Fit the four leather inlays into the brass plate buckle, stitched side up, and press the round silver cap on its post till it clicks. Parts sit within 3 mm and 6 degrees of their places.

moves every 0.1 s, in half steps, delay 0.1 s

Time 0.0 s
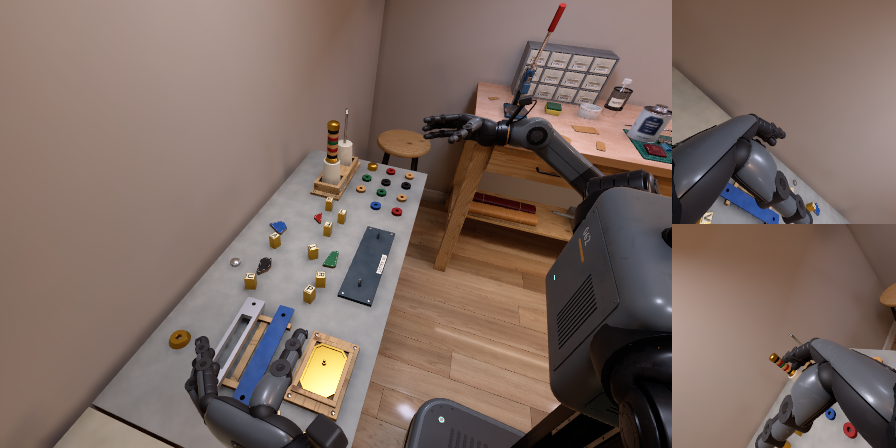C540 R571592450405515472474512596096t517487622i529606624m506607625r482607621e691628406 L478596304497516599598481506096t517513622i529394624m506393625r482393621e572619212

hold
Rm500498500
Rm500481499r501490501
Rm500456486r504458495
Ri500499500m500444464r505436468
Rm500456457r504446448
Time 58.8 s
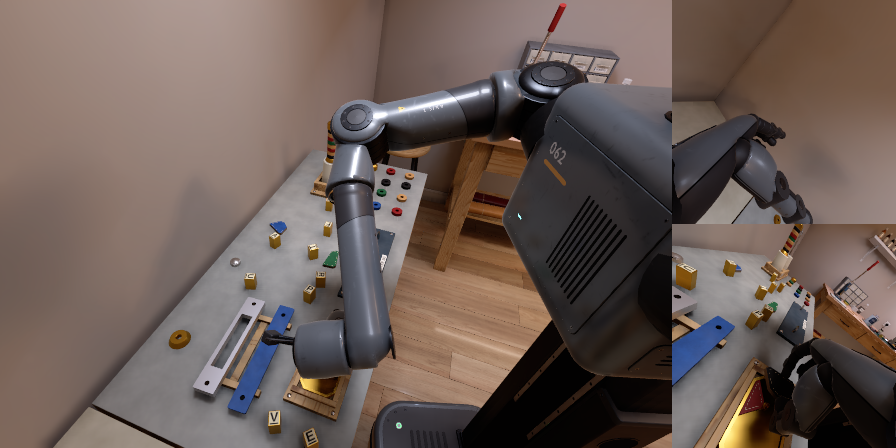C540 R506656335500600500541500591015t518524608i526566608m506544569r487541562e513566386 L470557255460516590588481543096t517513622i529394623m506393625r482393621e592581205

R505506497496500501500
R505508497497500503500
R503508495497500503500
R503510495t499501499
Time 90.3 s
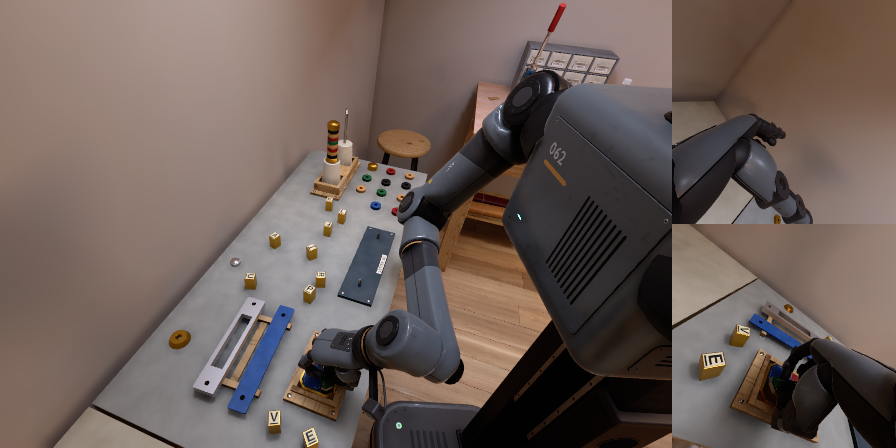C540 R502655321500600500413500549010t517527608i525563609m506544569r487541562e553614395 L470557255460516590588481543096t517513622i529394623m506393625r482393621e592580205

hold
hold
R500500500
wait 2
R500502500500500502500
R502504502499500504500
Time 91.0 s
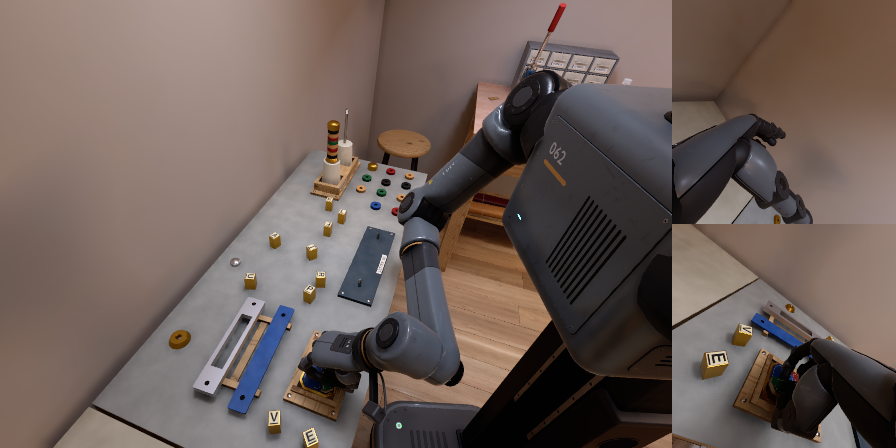C540 R502656321500600500413500548010t517527608i525563609m506544569r487541562e553614394 L470557255460516590588481543096t517513622i529394623m506393625r482393621e592580205

R502504502499500504500
R502504502499500506500
R501506504497500507500
R503506503497500507500
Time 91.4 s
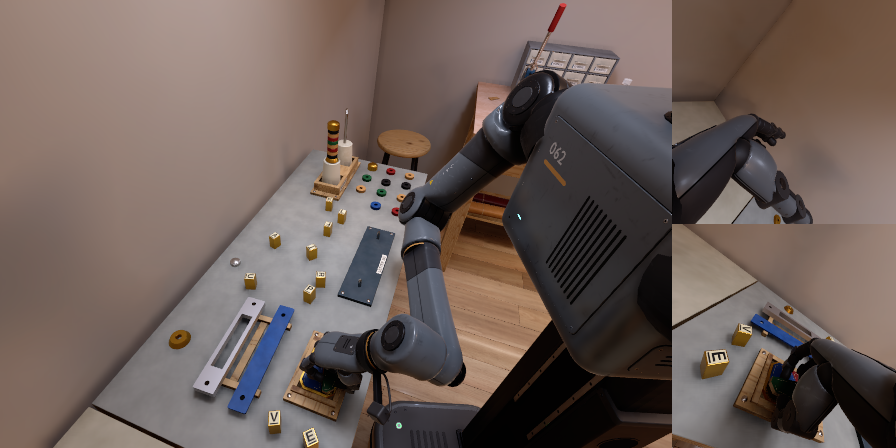C540 R502657321496600499413497548010t517527608i525563609m506544569r487541562e554615395 L470557255460516590588481543096t517513622i529394623m506393625r482393621e592580205

R502506502
R502508502499500504500
R500510502
R500508500
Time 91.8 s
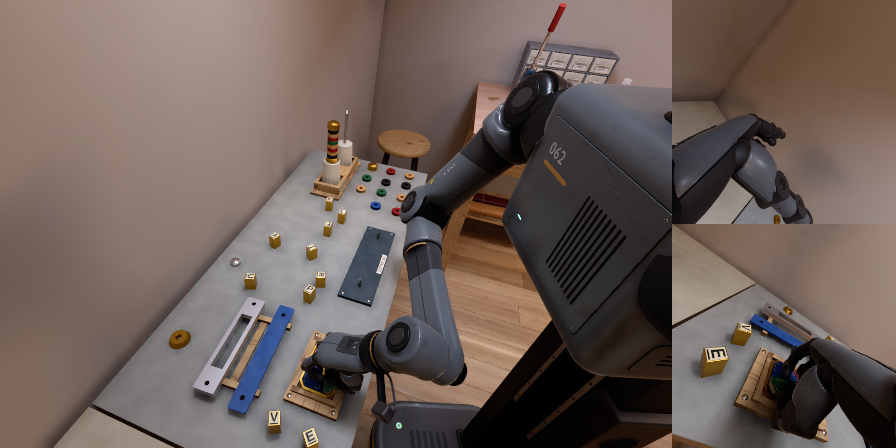C540 R503658321492600498413494548010t517527608i525563609m506544569r487541562e555615397 L470557255460516590588481543096t517513622i529394623m506393625r482393621e592580205

R500506500
R500506500
hold
R500504500
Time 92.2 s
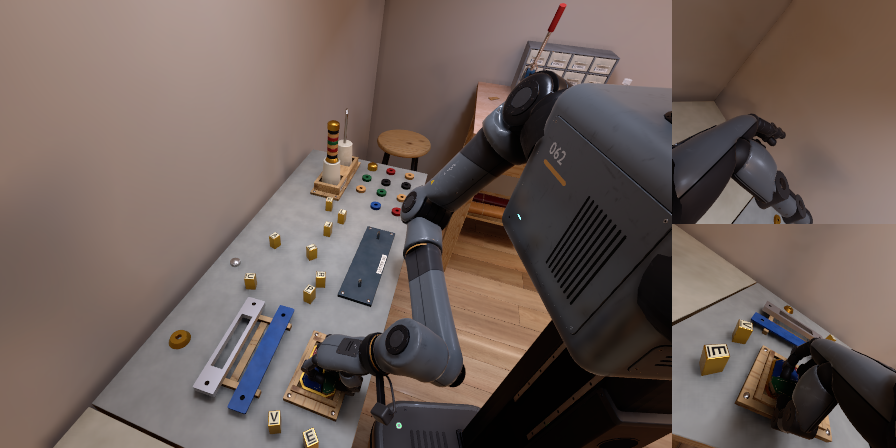C540 R502660321492600498413494548010t517527608i525563609m506544569r487541562e555615397 L470557255460516590588481543096t517513622i529394623m506393625r482393621e592580205

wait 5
R500500502
hold
R499500504500502500500
R497500505
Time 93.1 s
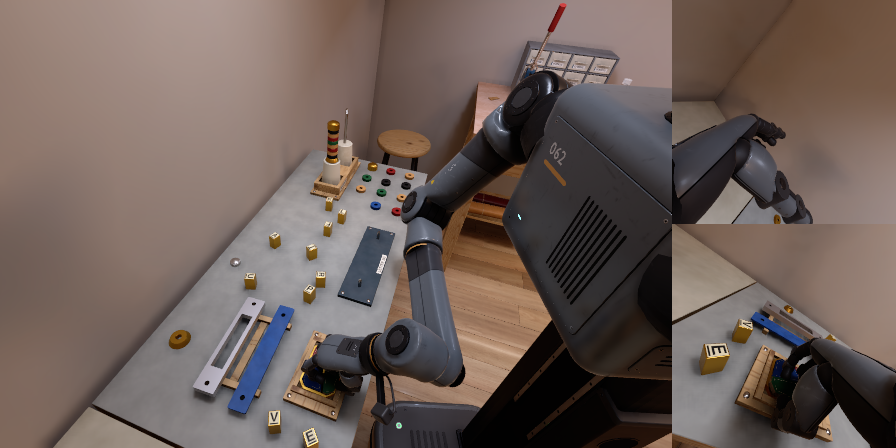C540 R502660321492600498413494549010t517527608i525563609m506544569r487541562e555615397 L470557255460516590588481543096t517513622i529394623m506393625r482393621e592580205

hold
R498500502
hold
hold
R500502500
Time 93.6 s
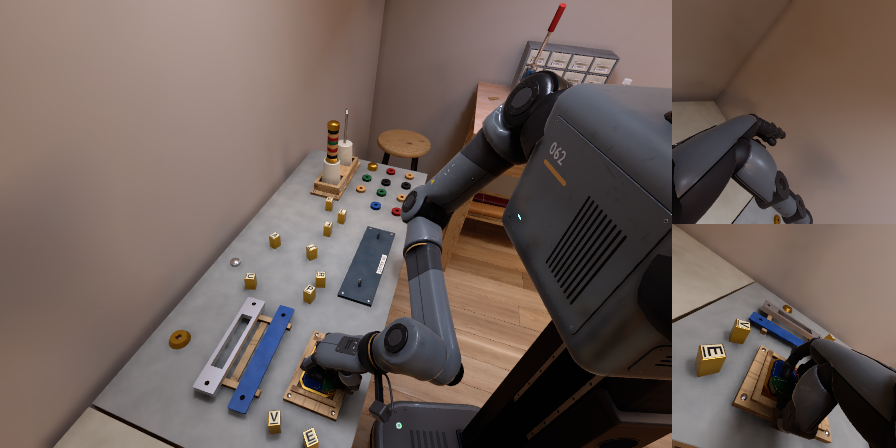C540 R502660322492600498413494549010t517527608i525563609m506544569r487541562e555615397 L470557255460516590588481543096t517513622i529394623m506393625r482393621e592580205

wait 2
Ri500499500
Rt500499500i500499500
Ri500501500
Rt500498500i500502500
Rt500498500i500503500
Rt500497500i500504500
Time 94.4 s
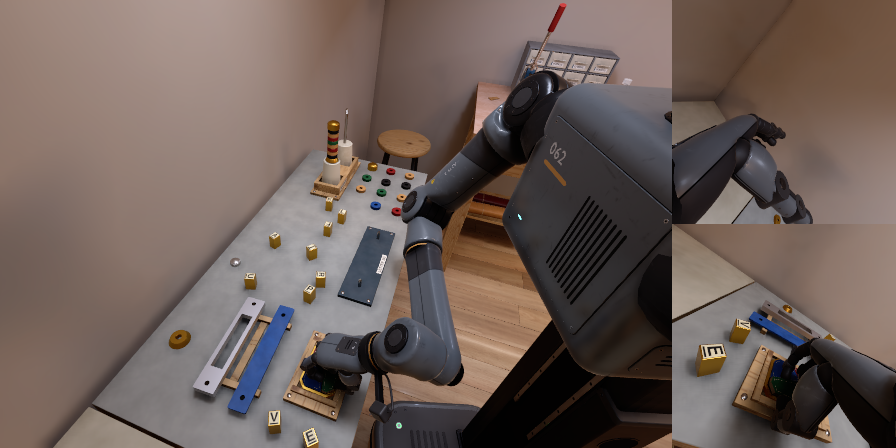C540 R502660322492600498413494549011t517526608i525564609m506544569r487541562e555615397 L470557255460516590588481543096t517513622i529394623m506393625r482393621e592580205

Rt500497500i500504501
Rt500499500i500504501
Ri500503501
Ri500503501
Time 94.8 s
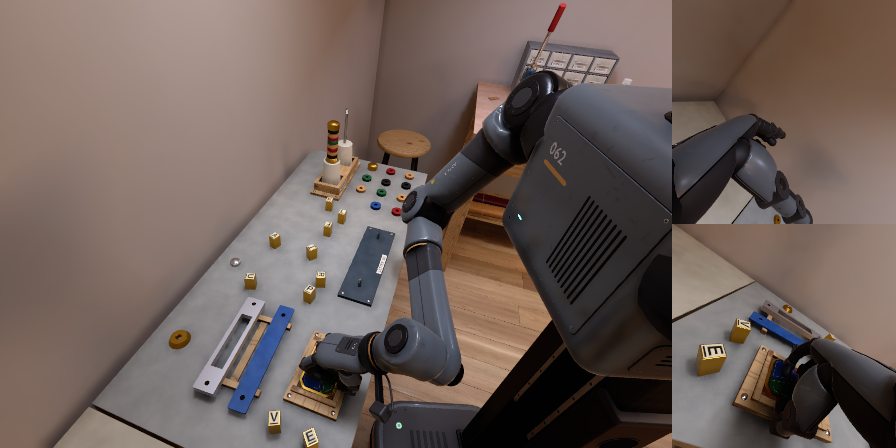C540 R502660322492600498413494549016t517523608i526568609m506544569r487541562e555615397 L470557255460516590588481543096t517513622i529394623m506393625r482393621e592580205

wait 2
R498490502t500496500i500507501m500500502r500499502e493494504
R497476505i501508501m500500504r500499503e489494507
R492464512500502500500i500504500m500500504r500499504e492494508
R484458522502506500500m500500503
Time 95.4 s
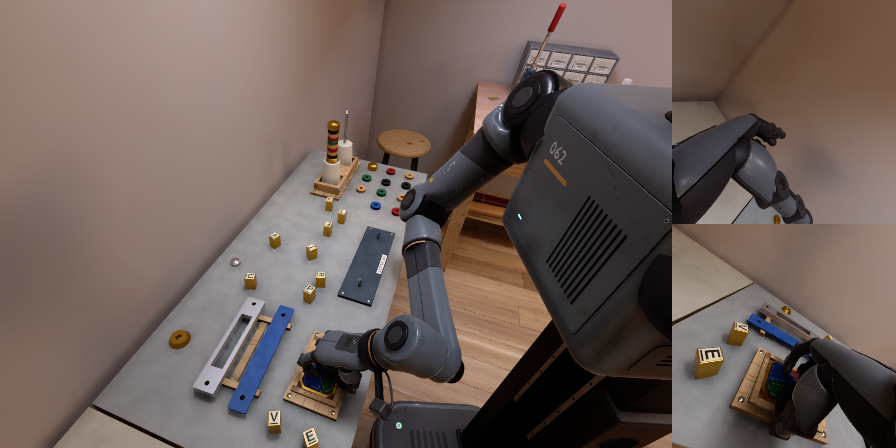C540 R502658323492600498413494549022t517521608i526574610m506544571r487541563e554614398 L470557255460516590588481543096t517513622i529394623m506393625r482393621e592580205

R472462539502512500500i500498500m500500502r500500502
R459472556500518498500i500498500
R448486571500522498500
R442496579502524498500e494488528
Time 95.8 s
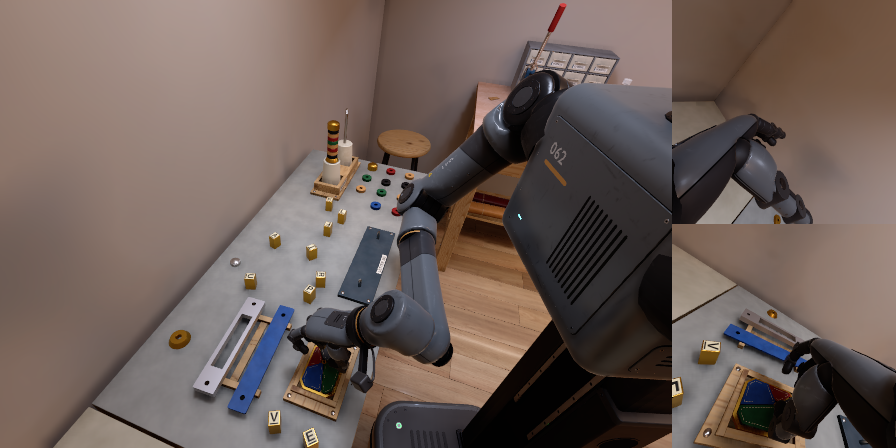C540 R496650331492600499418494557023t517519608i526574609m506544574r487540566e553613401 L470557255460516590588481543096t517513622i529394623m506393625r482393621e592580205

R442500581502526498500e492486526
R442500581500526498500
R442500579500526498500
R442500581502526498500
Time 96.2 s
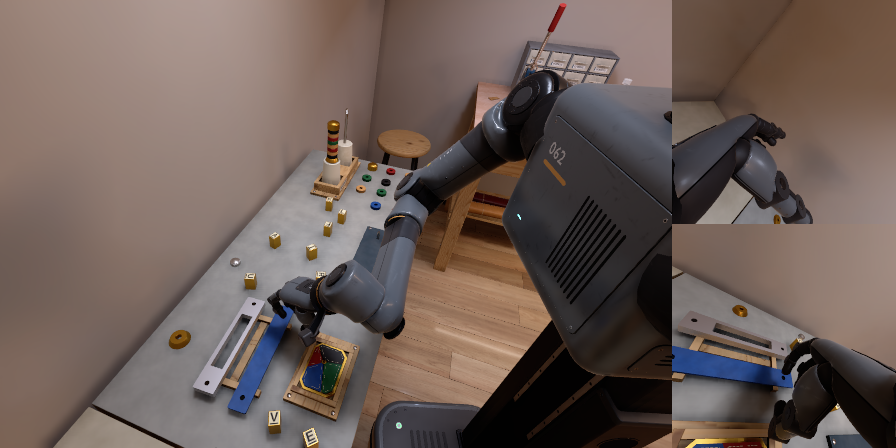C540 R483649349494600500430496571023t517519608i526573609m506544574r487540566e552610407 L470557255460516590588481543096t517513622i529394623m506393625r482393621e592580205

R442498581502526498500
R442500581500526498500e482484512
R442500581500526498500e478482511
R440500581500526498500e477482505
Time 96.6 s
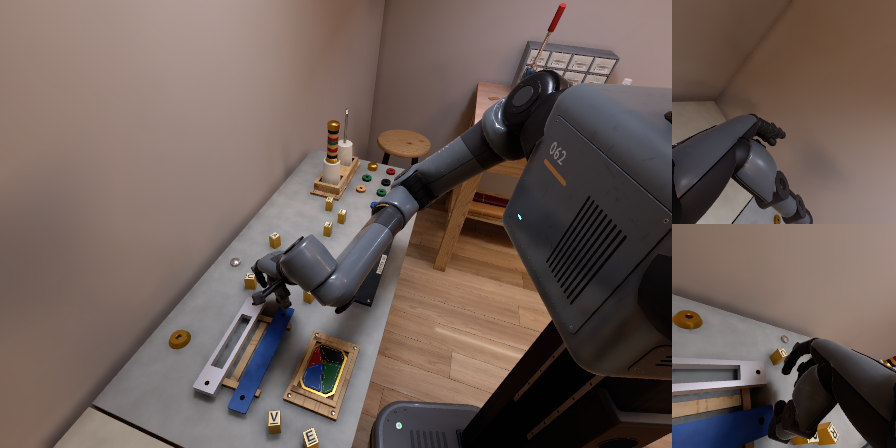C540 R470649367497600501446498584023t517519608i526573609m506544574r487540566e550608409 L470557255460516590588481543096t517513622i529394623m506393625r482393621e592580205

R442500581500526498500e476480501
R442498581500526500500
R444500578500524500500
R448502571500520498500
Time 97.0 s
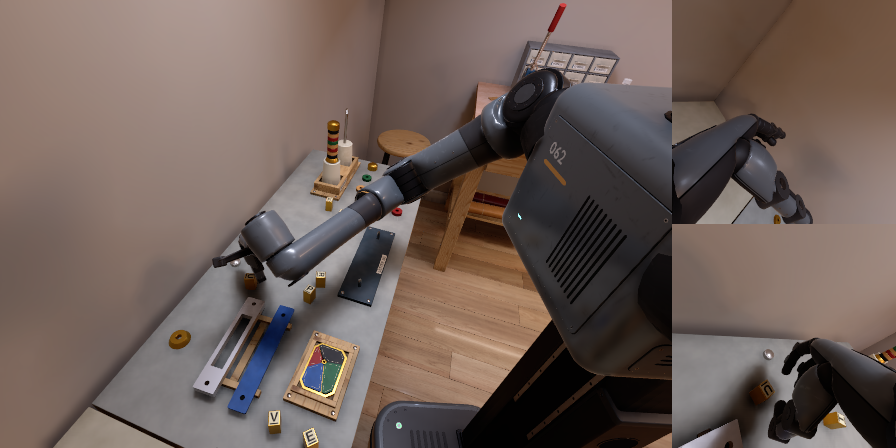C540 R457649385499600500464499593023t517519608i526573609m506544574r487540566e544603410 L470557255460516590588481543096t517513622i529394623m506393625r482393621e592580205

R458506559500516500500
R468510548500510500500
R477512536500504500500
R484508522500502502500
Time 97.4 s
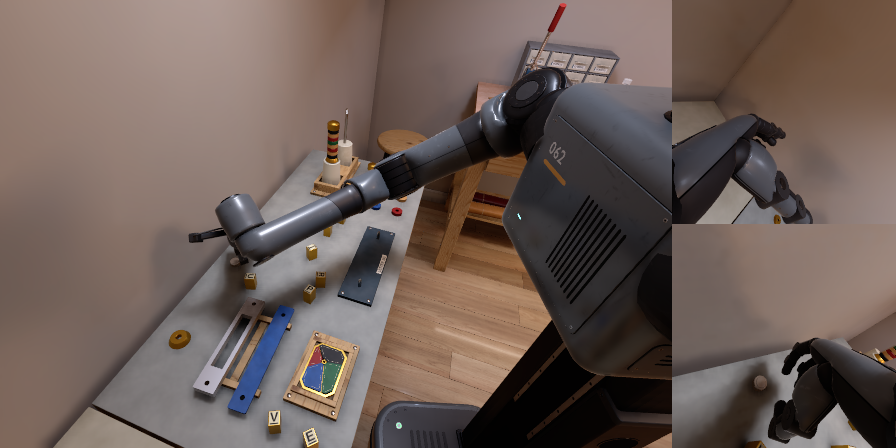C540 R447651398501600500476501597023t517519608i526573609m506544574r487540566e538599408 L470557255460516590588481543096t517513622i529394623m506393625r482393621e592580205

R490506512
R495504505
hold
R500500500
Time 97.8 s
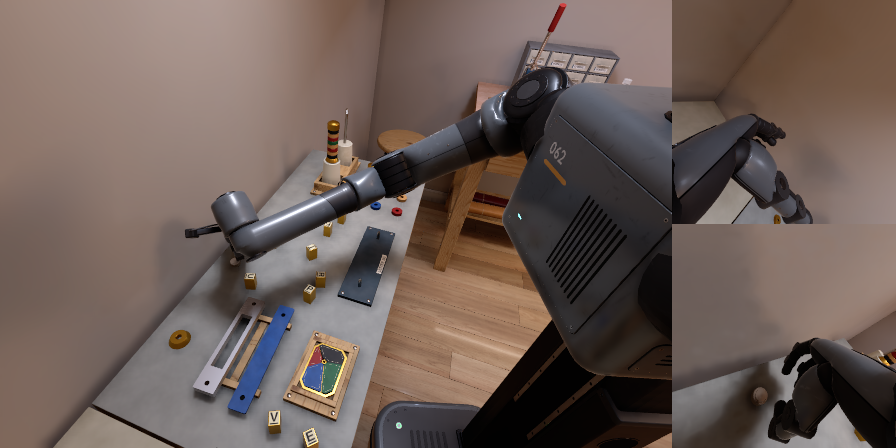C540 R445653402500600500477500597023t517519608i526573609m506544574r487540566e537598407 L470557255460516590588481543096t517513622i529394623m506393625r482393621e592580205

R500500500
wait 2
R498506498
R495514495
R490522492
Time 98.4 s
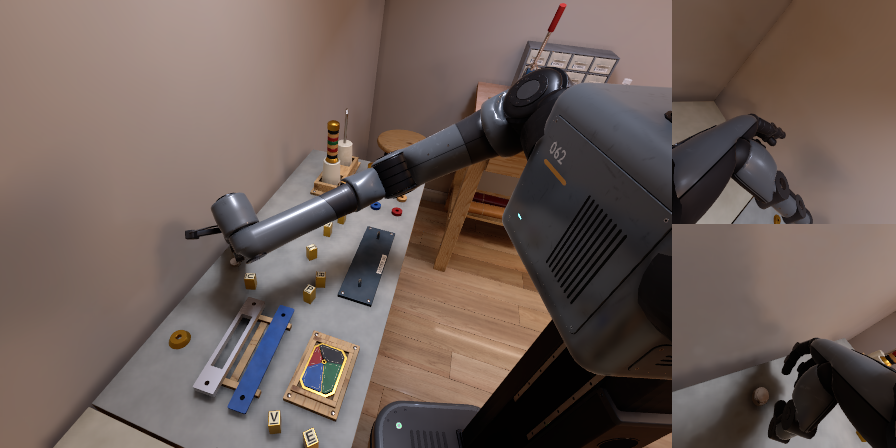C540 R444654402500600500477500597023t517519608i526573609m506544574r487540566e537598407 L470557255460516590588481543096t517513622i529394623m506393625r482393621e592580205

R490526494
R493526495
R497524497
R498524498
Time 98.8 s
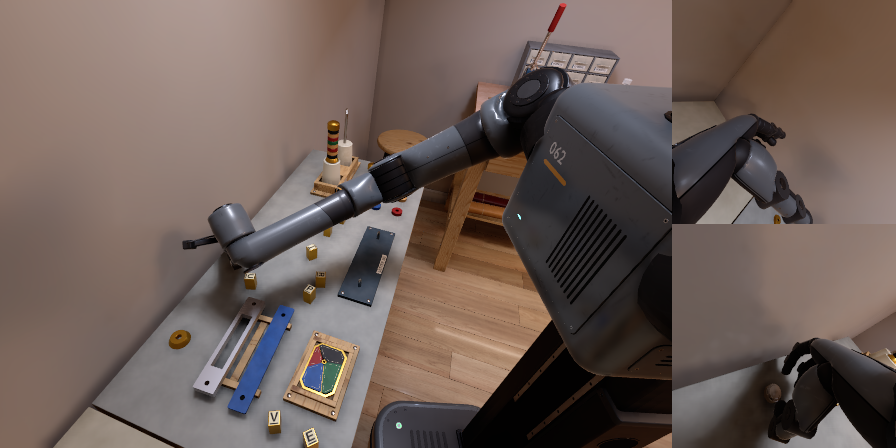C540 R443659400500600500477500597023t517519608i526573609m506544574r487540566e535598403 L470557255460516590588481543096t517513622i529394623m506393625r482393621e592580205

R500522500
R500518498
R500514500
R500508500
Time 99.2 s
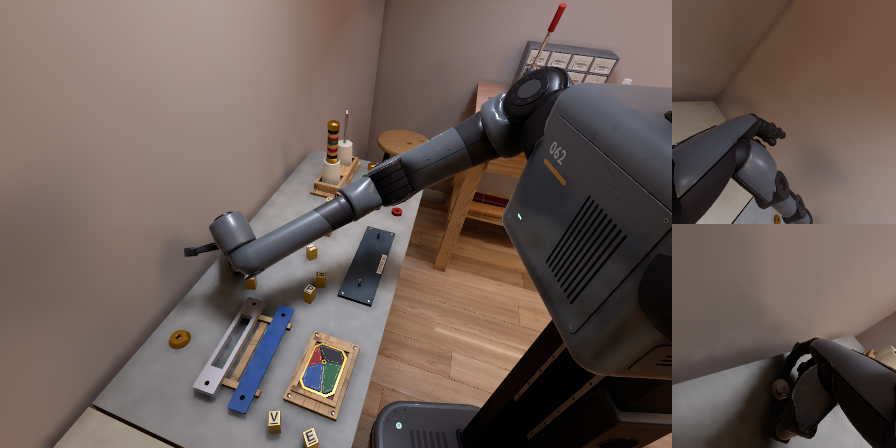C540 R443664400500600500477500597023t517519608i526573609m506544574r487540566e535599401 L470557255460516590588481543096t517513622i529394623m506393625r482393621e592580205

R500506500
hold
hold
hold
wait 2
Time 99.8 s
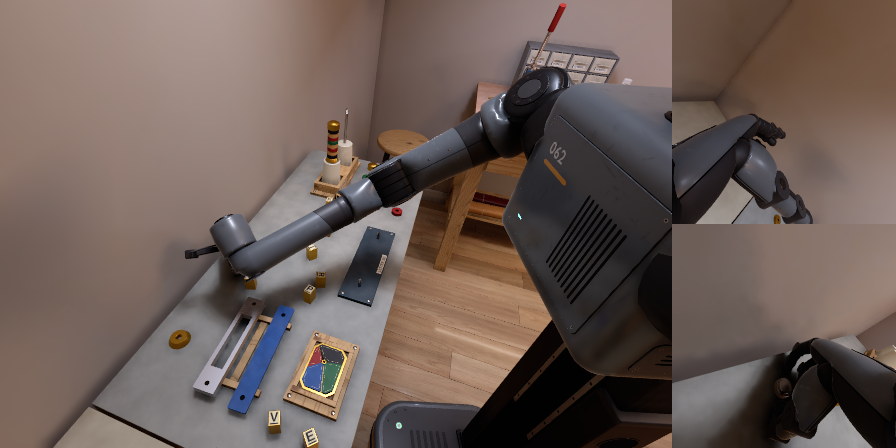C540 R442665400500600500477500597023t517519608i526573609m506544574r487540566e535599400 L470557255460516590588481543096t517513622i529394623m506393625r482393621e592580205

R500502502
R500504502
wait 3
Rt501500500
hold
R500502500i500500499
hold
Ri500501500
Rt500503500i500498500
Rt500505500i500496500
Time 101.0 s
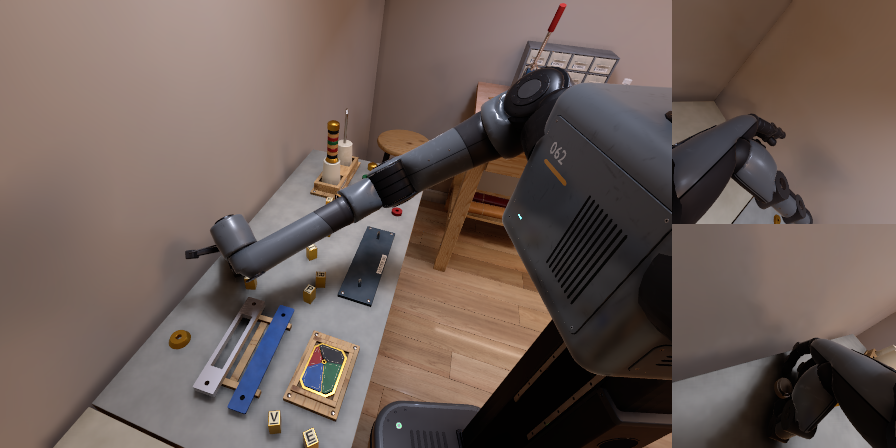C540 R442666400500600500477500597022t518520607i526573609m506544574r487540566e535599400 L470557255460516590588481543096t517513622i529394623m506393625r482393621e592580205

R502500502
R502502502i500495500
Ri500496500
Rt500501500i500496500
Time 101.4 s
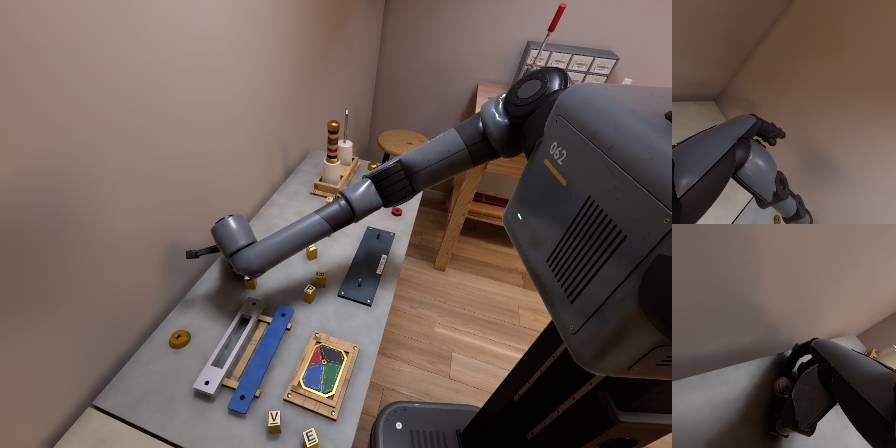C540 R443666400500600500477500597015t518524607i526568609m506544574r487540566e535599400 L470557255460516590588481543096t517513622i529394623m506393625r482393621e592580205

Rt500502500i500496500
Rt500503500i500496500
Rt500504500i500496500
Rt500501500i500499500
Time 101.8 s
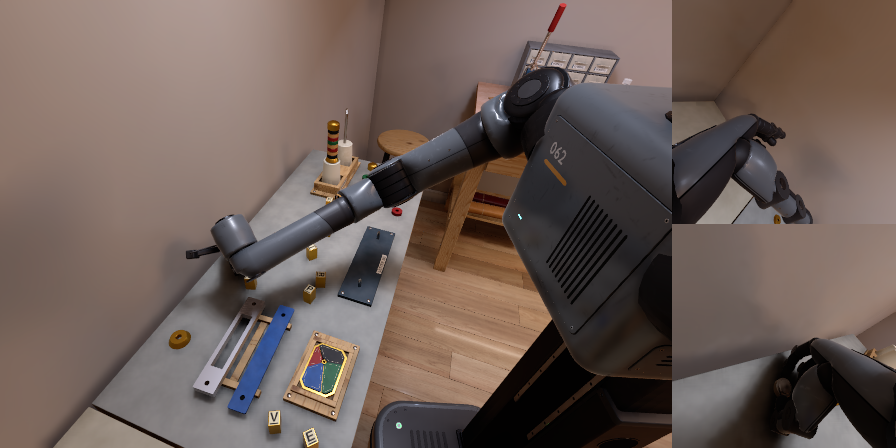C540 R443666400500600500477500597012t518525607i526564609m506544574r487540566e535599400 L470557255460516590588481543096t517513622i529394623m506393625r482393621e592580205

Ri500499499m500500498r500500498
Rm500500497r500500497
Rt500502500i500497499
Rm500500497r500500497
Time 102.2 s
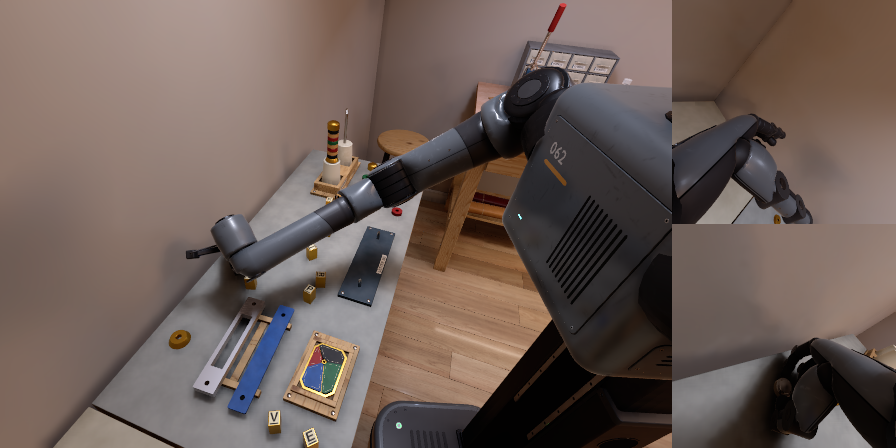C540 R443666400500600500477500597012t517526607i526564609m506544572r487540564e535599400 L470557255460516590588481543096t517513622i529394623m506393625r482393621e592580205

hold
hold
R500498500
R502494500e498496509
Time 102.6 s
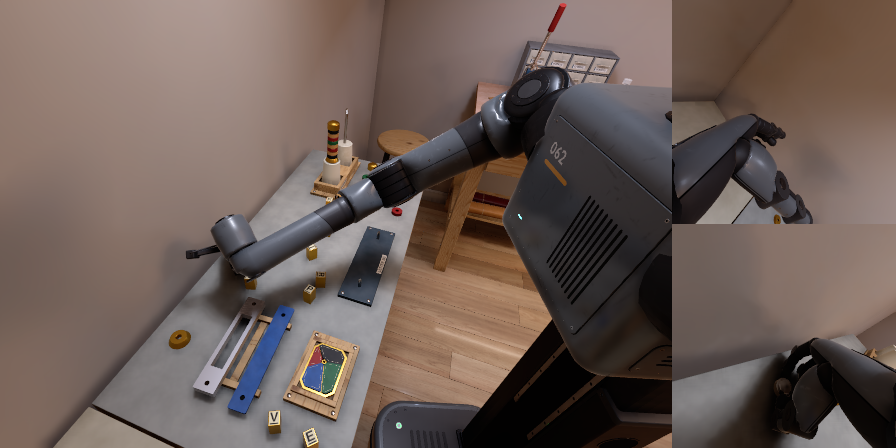C540 R443666400500600500477500597011t517526607i526564609m506544570r487540562e535599400 L470557255460516590588481543096t517513622i529394623m506393625r482393621e592580205

R502484500
R502472500
R503460495
R506452490500498500500t501503499m500500499r500501499
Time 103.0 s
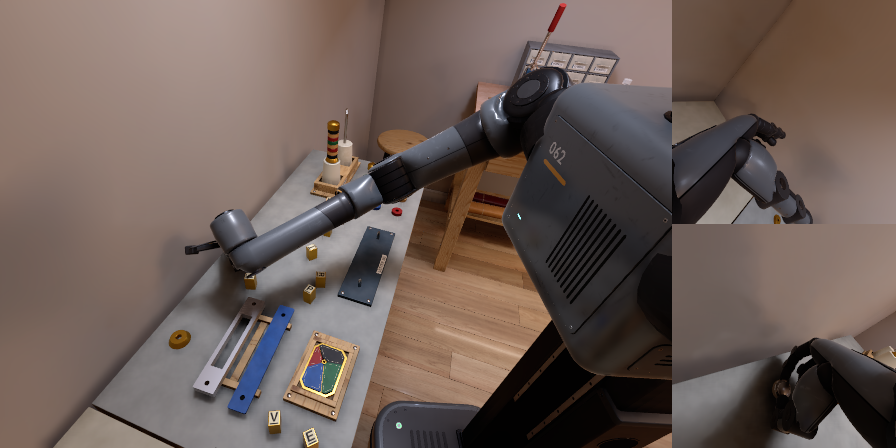C540 R443661400500600500477500597010t517526608i525563609m506544570r487540562e535599403 L470557255460516590588481543096t517513622i529394623m506393625r482393621e592580205

R518446478500490498500
R532448462500482498500
R544468449500474498500
R550490442498468498500e535516529
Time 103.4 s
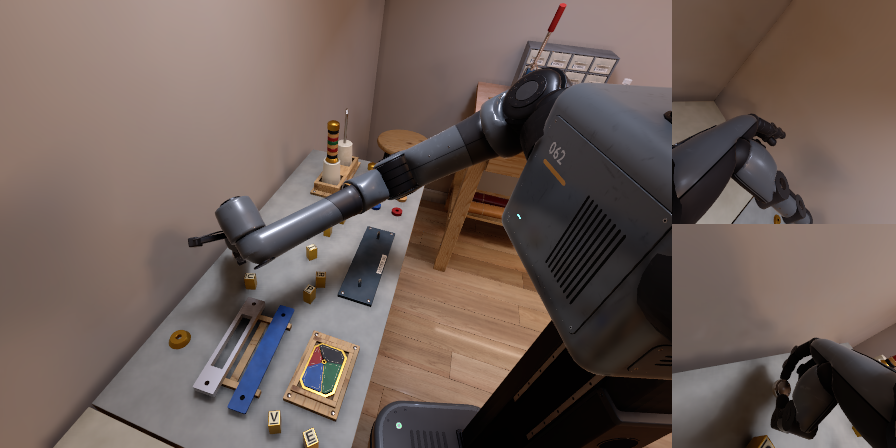C540 R448650393500600500467500594010t517527608i525563609m506544569r487541561e538600408 L470557255460516590589481543096t517513622i529394623m506393625r482393621e592580205

R554498437498466498500e535514527
R554500437497466497500
R552502437497466497500
R552502437498466498500
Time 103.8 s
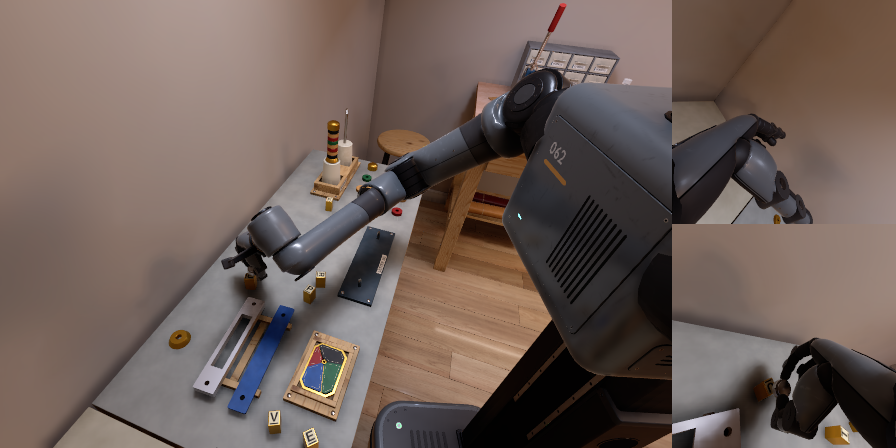C540 R460649380501600499444502583010t517527608i525563609m506544569r487541561e546603413 L470557255460516590589481543096t517513622i529394623m506393625r482393621e592580205

R552500437498466498500
R554502437499466496500
R552500439499466496500e515504511
R552500439497466497500e513502511
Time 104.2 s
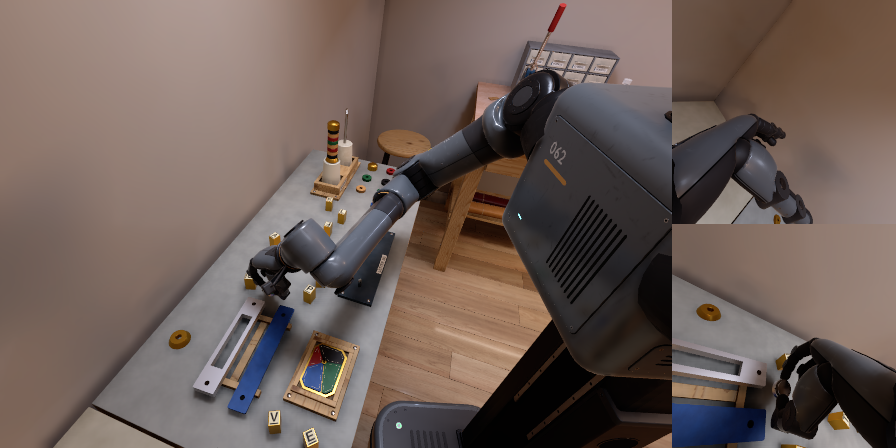C540 R472649366503600499424503565010t517527608i525563609m506544569r487541561e552606416 L470557255460516590589481543096t517513622i529394623m506393625r482393621e592580205

R552500437498466498500e512502506
R552500437498466498500e509502502
R552500439499468496500
R552502439499468496500
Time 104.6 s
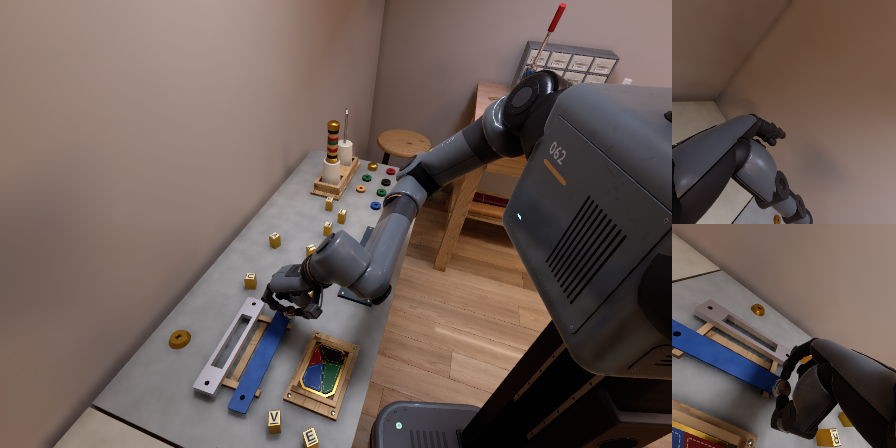C540 R483649352504600499410504543010t517527608i525563609m506544569r487541561e554606417 L470557255460516590589481543096t517513622i529394623m506393625r482393621e592580205

R550504438500468498500
R550506440500470498500
R542514448498478498500
R534520460498486498500e499506488
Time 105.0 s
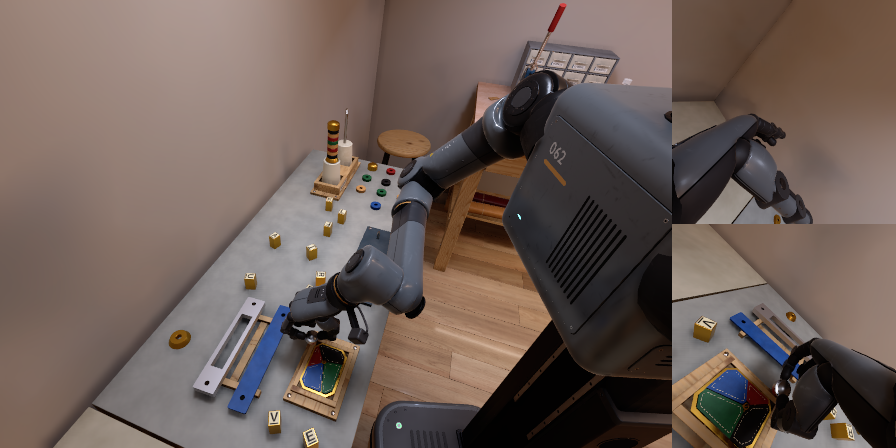C540 R494650338506600500402506521010t517527608i525563609m506544569r487541561e555608415 L470557255460516590588481543096t517513622i529394623m506393625r482393621e592580205

R524522472
R514516480500498500500
R508512490
R503506497
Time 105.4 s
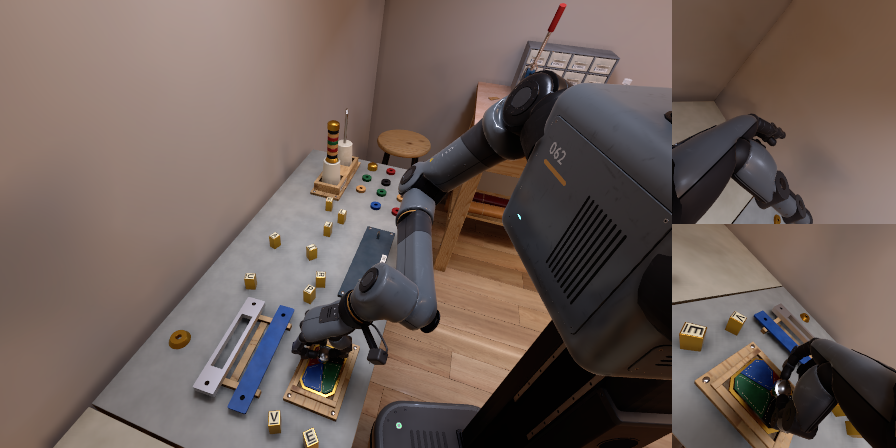C540 R499655332506600500402506516010t517527608i525563609m506544569r487541561e556609413 L470557255460516590588481543096t517513622i529394623m506393625r482393621e592580205

R502502498
hold
R500500500
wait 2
R500502502500500498500
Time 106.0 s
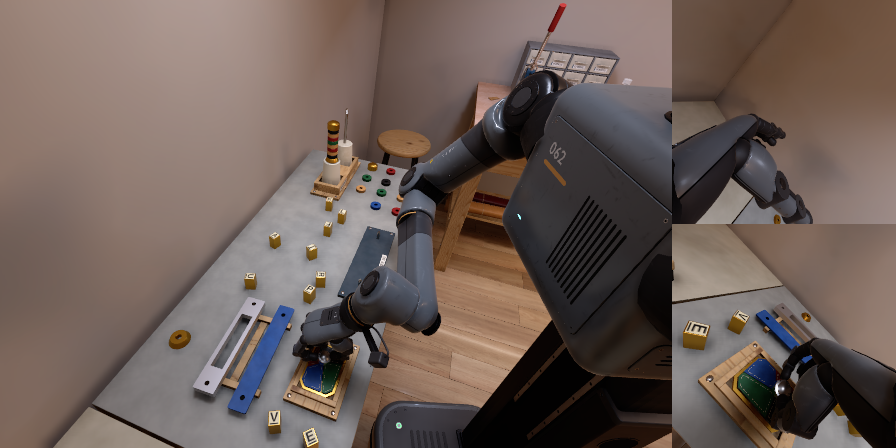C540 R499655332506600500402506517010t517527608i525563609m506544569r487541561e556610412 L470557255460516590588481543096t517513622i529394623m506393625r482393621e592580205

R500504502499500496500
R500504500499500494500
R500504498499500494500
R500504500
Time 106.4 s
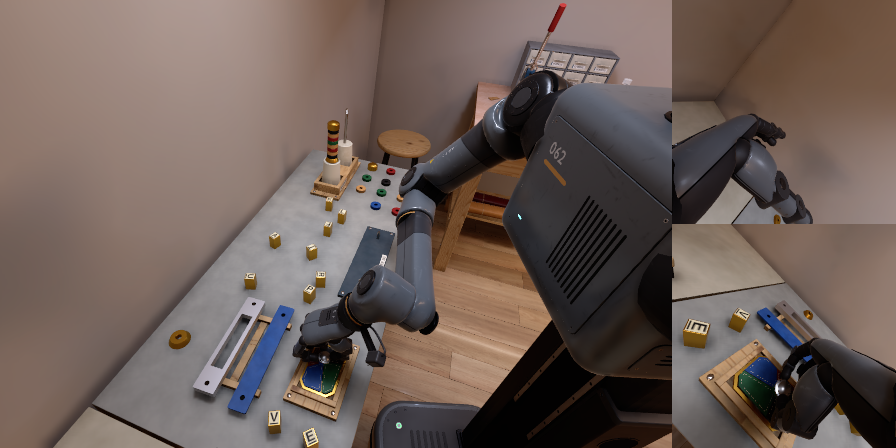C540 R499656332510600499402510517010t517527608i525563609m506544569r487541561e556610412 L470557255460516590588481543096t517513622i529394623m506393625r482393621e592580205

R500504500500500498500
R500502500499500496500
R500502500
hold
